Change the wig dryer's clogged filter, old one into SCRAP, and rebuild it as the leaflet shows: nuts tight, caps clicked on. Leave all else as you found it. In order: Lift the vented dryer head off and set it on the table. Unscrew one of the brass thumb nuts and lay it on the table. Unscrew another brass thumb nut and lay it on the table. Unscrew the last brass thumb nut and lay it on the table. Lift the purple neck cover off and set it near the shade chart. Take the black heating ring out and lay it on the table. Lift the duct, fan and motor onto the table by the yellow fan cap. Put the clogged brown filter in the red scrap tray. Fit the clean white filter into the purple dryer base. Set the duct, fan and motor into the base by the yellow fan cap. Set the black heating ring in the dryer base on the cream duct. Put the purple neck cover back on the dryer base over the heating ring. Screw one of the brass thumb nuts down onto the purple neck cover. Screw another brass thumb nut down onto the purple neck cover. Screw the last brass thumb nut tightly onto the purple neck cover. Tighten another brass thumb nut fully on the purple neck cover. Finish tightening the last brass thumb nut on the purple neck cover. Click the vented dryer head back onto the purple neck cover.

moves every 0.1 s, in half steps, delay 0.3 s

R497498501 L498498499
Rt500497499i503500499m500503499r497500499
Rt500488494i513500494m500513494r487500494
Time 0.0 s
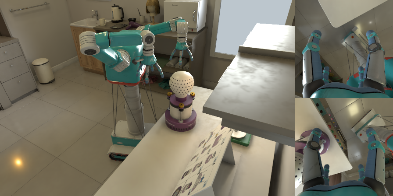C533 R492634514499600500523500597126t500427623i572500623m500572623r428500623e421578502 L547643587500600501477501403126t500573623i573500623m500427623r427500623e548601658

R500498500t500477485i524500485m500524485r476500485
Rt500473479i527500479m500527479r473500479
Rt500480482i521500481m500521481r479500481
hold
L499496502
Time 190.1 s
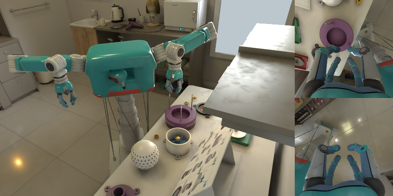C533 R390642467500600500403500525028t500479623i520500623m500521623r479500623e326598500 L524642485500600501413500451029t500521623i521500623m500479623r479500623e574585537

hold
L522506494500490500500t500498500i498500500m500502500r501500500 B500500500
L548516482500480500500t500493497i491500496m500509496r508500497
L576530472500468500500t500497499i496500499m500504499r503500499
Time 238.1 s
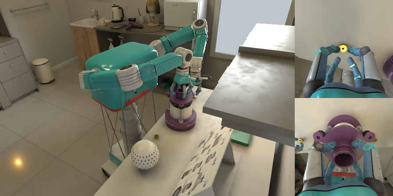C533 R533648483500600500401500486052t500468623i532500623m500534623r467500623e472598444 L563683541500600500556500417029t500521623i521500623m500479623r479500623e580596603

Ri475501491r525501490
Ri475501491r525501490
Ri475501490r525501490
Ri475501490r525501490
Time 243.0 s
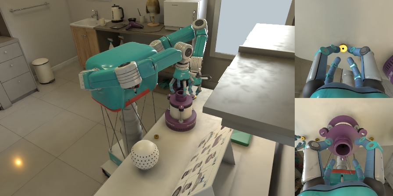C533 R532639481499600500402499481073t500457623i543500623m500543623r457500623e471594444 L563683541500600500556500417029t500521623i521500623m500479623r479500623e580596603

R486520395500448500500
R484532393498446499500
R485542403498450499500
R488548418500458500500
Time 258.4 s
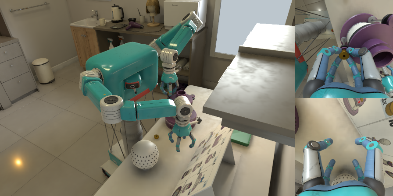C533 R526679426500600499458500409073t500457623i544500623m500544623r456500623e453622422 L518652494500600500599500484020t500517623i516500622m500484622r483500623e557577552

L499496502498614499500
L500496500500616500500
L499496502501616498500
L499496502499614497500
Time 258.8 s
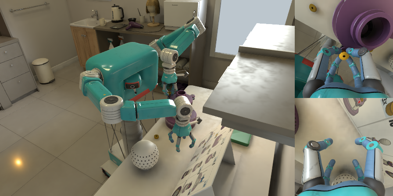C533 R526679426500600499458500409073t500457623i544500623m500544623r456500623e453622422 L518652494500600500554500416019t500516623i516500622m500484622r484500622e562583551

L499496502498612499500e510522496
L499496502500612500500
L499496502501614498500
L499496502501614498500
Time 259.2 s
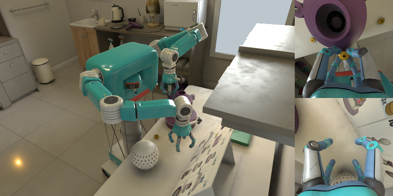C533 R526679426500600499458500409073t500457623i544500623m500544623r456500623e453622422 L518652494500600500470500404019t500516623i516500622m500484622r483500622e565589550

L499496502500614500500
L499498502498616499500
L499498502498616499500e506522496
L499496502501614498500
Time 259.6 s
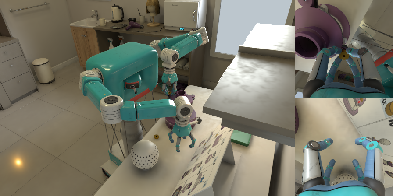C533 R526679426500600499458500409073t500457623i544500623m500544623r456500623e453622422 L518652494500600500409500458019t500517623i516500622m500484622r484500622e567596548

L501496503501614498500
L501498503498614499500
L501498503498614499500
L501498503501614498500e500516494
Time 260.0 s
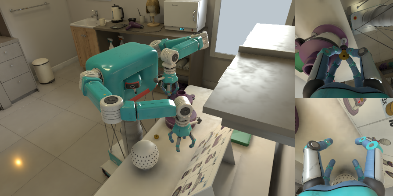C533 R526680426500600500458500409073t500457623i544500623m500544623r456500623e453622422 L518652494500600500409500542019t500517623i516500622m500484622r484500622e568601547

L501498503501614498500
L501498503499614497500
R499498502 L501498503499606497500
L501498503501568498500
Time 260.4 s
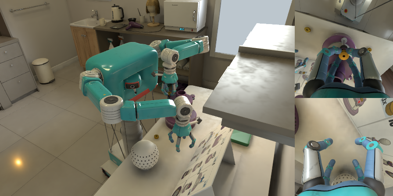C533 R526679426500600499458500409073t500457623i544500623m500544623r456500623e453622422 L518652494499600500472500596019t500516623i516500622m500484622r484500622e569605546

hold
L501498503500504500500
hold
L499498502t500487492i482500490m500516492r517500491
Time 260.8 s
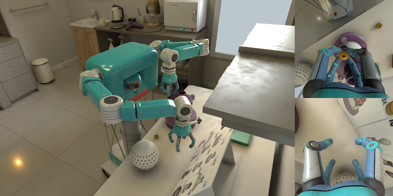C533 R526679426500600499458500409073t500457623i544500623m500544623r456500623e453622422 L518652494500600500533500594019t500516623i516500622m500484622r484500622e569608545

hold
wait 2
L501496503500494500500t500489495i485500492m500514494r515500493
L501496503500486500500t500495498i493500497m500506498r506500498
L501498503500468500500t500501500i501500500m500500499r499500500
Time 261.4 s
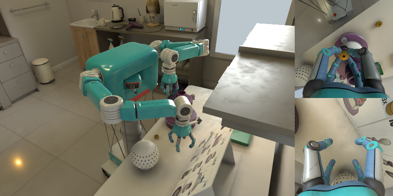C533 R526680426500600499458500409073t500457623i544500623m500544623r456500623e453622422 L518652494500600500533500594019t500516622i516500622m500484622r484500622e569608545

L501498503500448500500t500502500i502500500m500499500r498500500
L501498503500420500500t500503500i502500500m500497500r497500500
L499498502500398500500i502500500
L499498502500388500500m500499499
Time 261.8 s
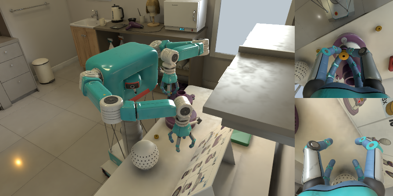C533 R526679426500600499458500409073t500457623i544500623m500544623r456500623e453622422 L518652494500600500511500599023t500518623i519500623m500482623r482500623e569607546

L497496501499386502500i500500499
L497498501499386502500t500501500i501500500m500499500r499500500e497474507
L499496502500384500500t500502500i502500500m500498501r498500500
L502498501502384501500m500497501
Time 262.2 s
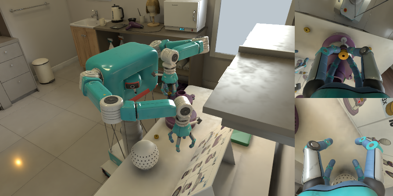C533 R526680426500600499458500409073t500457623i544500623m500544623r456500623e453622422 L518652494500600500436500577027t500520623i520500623m500480622r480500623e569604547

L500498500499386502500
L497496501499386502500r499500500
L497496503499386502500e493470508
L497498501500386500500
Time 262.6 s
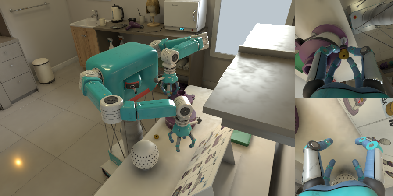C533 R526680426500600499458500409073t500457623i544500623m500544623r456500623e453622422 L518652494500600500400500502030t500522623i522500623m500478623r479500623e568599548

L497496501500384500500
L497496501499386502500
L500498500499386502500
L499498502501386503500e487472506
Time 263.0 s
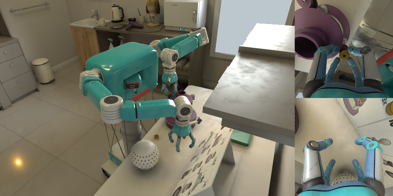C533 R526680426500600499458500409073t500457623i544500623m500544623r456500623e453622422 L518652494500600500433500426031t500522623i522500623m500478623r478500623e566592549

L499496502502384501500
L497496501500388500500
L497498501500386500500t500501500
L499498502499386502500
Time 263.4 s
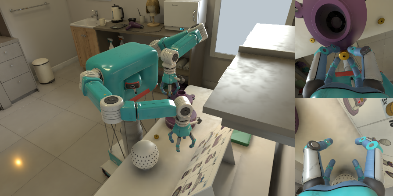C533 R526680426500600500458500409073t500457623i544500623m500544623r456500623e453622422 L518652494500600500512500401031t500522623i522500623m500478623r478500623e563587550

L497496501499386502500e480466507
L499496502500386500500
L500498500502386501500
L498498499501386503500
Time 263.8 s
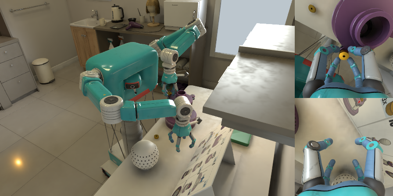C533 R526679426500600499458500409073t500457623i544500623m500544623r456500623e453622422 L518652494500600500583500444031t500522622i522500623m500478623r478500623e560580552

L497498501499394502500
L497496503500434500500
L497496501500476500500
hold
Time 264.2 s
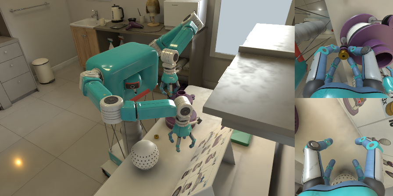C533 R526680426500600499458500409073t500457623i544500623m500544623r456500623e453622422 L518652494500600500597500524032t500523622i522500623m500478623r478500623e555574552

L499498502
L499498504500502500500t500497500i497500500m500504500r503500500
L499498502500504500500i496500500r504500500
L499496502500506500500t500497500m500504500
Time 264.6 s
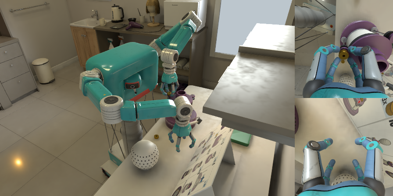C533 R526680426500600499458500409073t500457623i544500623m500544623r456500623e453622422 L518652494500600500594500534032t500523622i522500623m500478623r478500623e554573553

L499496502500508500500t500497500i496500500m500505500r504500500
L499498502500514500500t500497500i496500500m500505500r504500500
L499498502500528500500t500497501i496500500m500500499r499500500
L499498502501548498500t500499500i497500499m500504498r503500499
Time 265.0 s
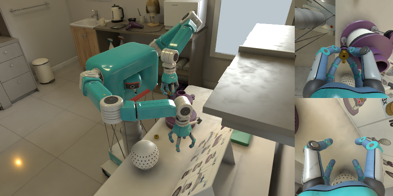C533 R526680426500600499458500409073t500457623i544500623m500544623r456500623e453622422 L518652494500600500595500530024t500519622i518500623m500482623r481500623e554573553

L499498502499576497500t500494497i490500495m500512494r511500495
L499498502498600499500t500492495i486500492m500516492r516500492
L499498502500614500500i487500493m500515493r515500493e521528495
L500498500501614498500i488500494
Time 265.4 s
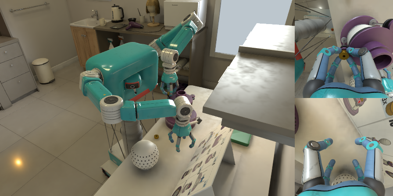C533 R526680426500600499458500409073t500457623i544500623m500544623r456500623e453622422 L518652494500600500600500494022t500517623i517500623m500483623r482500623e557576552

L499498502499614497500t500492496i486500493m500516492r516500492
L499496502498614499500t500493497i488500494m500514494r513500494
L499498502500616500500
L499498502501616498500t500492496i487500493m500514493r514500493
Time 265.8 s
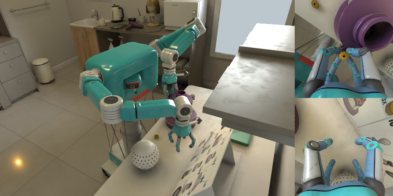C533 R526679426500600499458500409073t500457623i544500623m500544623r456500623e453622422 L518652494500600500562500421020t500517622i516500622m500484622r483500623e561583551

L499498502499616497500i487500494
L499498502498614499500e510524496
L499498502500614500500t500491496i486500493m500515493r515500493
L499498502500614500500t500490495i485500492m500516492r516500492
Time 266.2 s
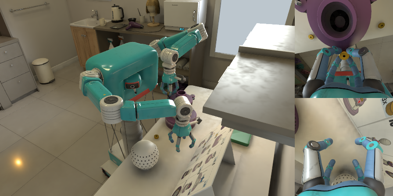C533 R526680426500600499458500409073t500457623i544500623m500544623r456500623e453622422 L518652494500600500480500402020t500517622i516500622m500484623r483500623e565590550

L499498502498616499500
L499498502499614497500i484500492r517500492
L499498502501614498500t500488494i482500490m500518490r519500490
L501498503501614498500r518500490e507520498
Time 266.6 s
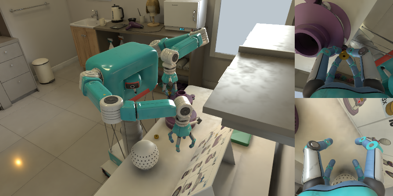C533 R526680426500600499458500409073t500457623i544500623m500544623r456500623e453622422 L518652494500600500413500451020t500517622i516500622m500484623r483500622e567596549

L501498503500616500500t500491495i485500492m500515492r515500492
L501498503500614500500t500489494i483500491m500517491r517500491
L501498503498614499500i482500490m500518491r518500491
L501498503499616497500
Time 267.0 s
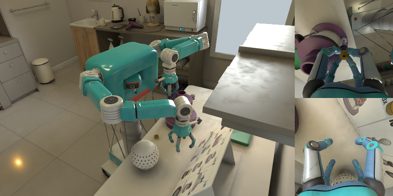C533 R526680426500600500458500409073t500457623i544500623m500544623r456500623e453622422 L518652494500600500406500534020t500517622i516500622m500484622r484500622e568601547

L501498503501616498500
L501498503501616498500e503518497
L501498503500616500500
L501498503500606500500
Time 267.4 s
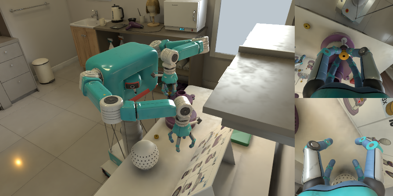C533 R526679426500600499458500409073t500457623i544500623m500544623r456500623e453622422 L518652494500600500464500593019t500517622i516500622m500484623r484500622e569606546

L501498503501566498500
L501498503499526497500
hold
hold
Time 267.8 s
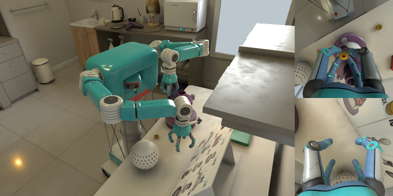C533 R526680426500600499458500409073t500457623i544500623m500544623r456500623e453622422 L518652494500600500534500594019t500517622i516500622m500484623r484500622e569609545

L501498503500492500500t500492496i486500493m500514493r514500493
L501498503502484501500t500497499i495500498m500505498r505500498
L501498503502468501500t500501500i501500500m500499500r499500500
L501498503500446500500t500502500i502500500m500498500r498500500
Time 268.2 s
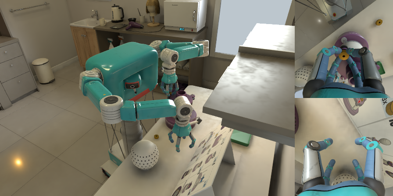C533 R526680426500600500458500409073t500457623i544500623m500544623r456500623e453622422 L518652494500600500535500594020t500517622i516500622m500484623r484500622e569609545

L501498503500418500500t500503500i503500500m500497500r497500500e500480506
L499498502500398500500
L497498501500388500500t500501500
L499496502499386502500i500500499
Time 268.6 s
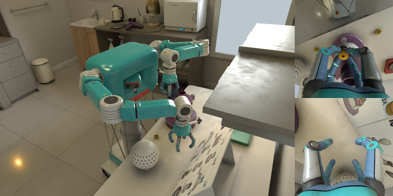C533 R526680426500600499458500409073t500457623i544500623m500544623r456500623e453622422 L518652494500600500497500600025t500519622i520500623m500481623r482500623e569607546

L499496502499384502500i501500500m500498500r498500500
L497496501500384500500t500501501r498500500e497474507
L500498500500384500500m500497500
L500498500499386502500
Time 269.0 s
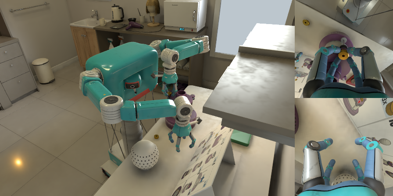C533 R526679426500600499458500409073t500457623i544500623m500544623r456500623e453622422 L518652494500600500423500564026t500520622i521500622m500480623r480500623e569603547

L499498502499384502500t500501500i501500500r499500500
L497496501499384502500t500501500e491472505
L497496501502386501500t500501500
L497496501502386501500t500501500
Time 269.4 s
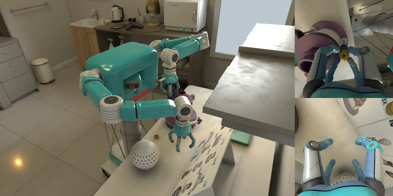C533 R526680426500600499458500409073t500457623i544500623m500544623r456500623e453622422 L518652494500600500401500483030t500521623i521500623m500478623r478500623e568598548

L497498501499384502500
L501498503500384500500
L501498503500386500500i502500501e489470506
L498498499500386500500
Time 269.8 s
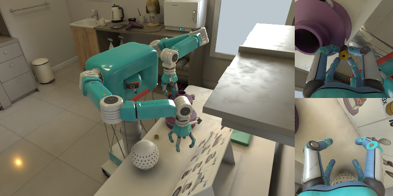C533 R526679426500600499458500409073t500457623i544500623m500544623r456500623e453622422 L518652494500600500449500414031t500522623i521500622m500478623r478500623e566592549

L497496501499386502500
L499498502499386502500e484470507
L499498502499386502500
L497496501500386500500
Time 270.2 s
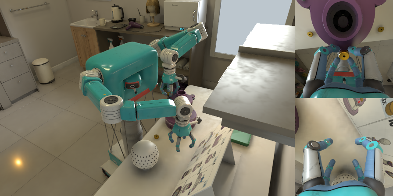C533 R526679426500600499458500409073t500457623i544500623m500544623r456500623e453622422 L518652494500600500531500405032t500522623i523500623m500478623r478500623e563586550

L497496501502386501500
L500498500501386503500
L498498499499384502500e474464507
L497496501500392500500
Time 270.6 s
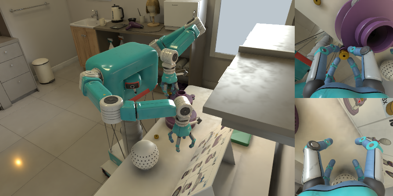C533 R526679426500600499458500409073t500457623i544500623m500544623r456500623e453622422 L518652494500600500592500461031t500522623i523500623m500478623r478500623e559580551

L497496503500434500500
hold
hold
L499496502500500500500
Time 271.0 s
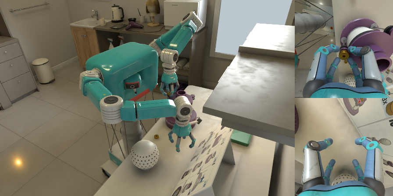C533 R526679426500600499458500409073t500457623i544500623m500544623r456500623e453622422 L518652494500600500595500532031t500522623i523500623m500478623r478500623e554573552

Lt500497500i495500499m500504500r503500500
L497496501500502500500t500496500i494500499r504500500
L498496499500504500500t500496500i495500500m500505500r504500500
L498498499500508500500t500496500i496500500m500505500r504500500
L499498502500516500500t500501500i501500500m500505500r504500500
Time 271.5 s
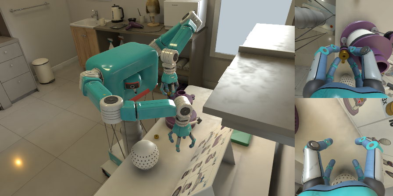C533 R526679426500600499458500409073t500457623i544500623m500544623r456500623e453622422 L518652494500600500595500533027t500520623i520500623m500480623r480500623e554573553

L499498502500530500500t500499499i498500499m500502499r501500499
L499498502500548500500t500494497i490500496m500509496r508500496
L499498502501576498500t500489495i484500493m500514492r514500493
L499498502499600497500t500492497i488500495m500512494r511500495
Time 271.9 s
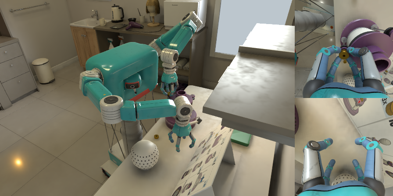C533 R526679426500600499458500409073t500457623i544500623m500544623r456500623e453622422 L518652494500600500598500520024t500519623i519500623m500482624r482500623e555574552

L499498502498612499500t500492496i488500494m500513493r513500494
L499496502498614499500t500492497m500512494
L500498500501614498500
L500498500501616498500
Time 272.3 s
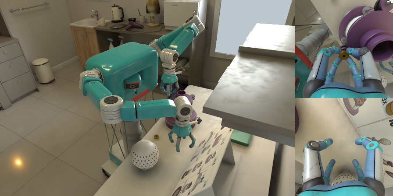C533 R526679426500600499458500409073t500457623i544500623m500544623r456500623e453622422 L518652494500600500589500454020t500517622i516500623m500484622r483500622e560580551

L499496502498614499500e514524497
L499498502498616499500t500492496i487500494m500513494
L499498502501614498500i488500494m500512494
L499498502501614498500
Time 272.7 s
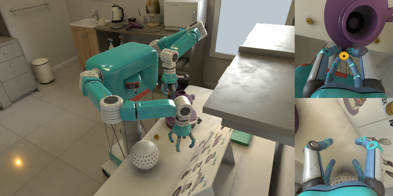C533 R526679426500600499458500409073t500457623i544500623m500544623r456500623e453622422 L518652494500600500523500403020t500517623i516500622m500484622r483500622e563587550

L499498502500614500500
L499498502500616500500
L499498502498616499500t500491496i486500493m499513494e508522497
L499498502498614499500t500490495m499514493r514500493
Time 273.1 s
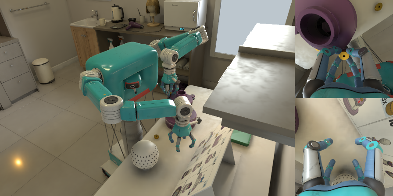C533 R526680426500600499458500409073t500457623i544500623m500544623r456500623e453622422 L518652494500600500441500419020t500517622i516500622m500484622r483500622e566593549

L499498502501616498500m499514493
L499498502501616498500i484499492m499514493
L501498503498614499500t500489494i483499491m499515492r515499492
L501498503498614499500m499516492r516499492
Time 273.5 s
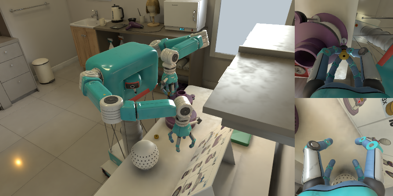C533 R526679426500600499458500409073t500457623i544500623m500544623r456500623e453622422 L518652494500600500400500492020t500517622i516500622m500484622r484500622e568598548

L501498503501614498500t500488494i482499490m499517491r517499492
L501498503501614498500i481499490m499517491r516499492e501514496
L501498503501614498500i481499490m499517491r516499492
L501498503499616497500
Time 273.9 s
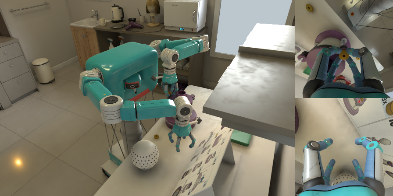C533 R526680426500600500458500409073t500457623i544500623m500544623r456500623e453622422 L518652494500600500429500570019t500517622i516500622m500484622r484500622e569604547

L501498503500616500500
L501498503500608500500
L501498503501568498500
hold
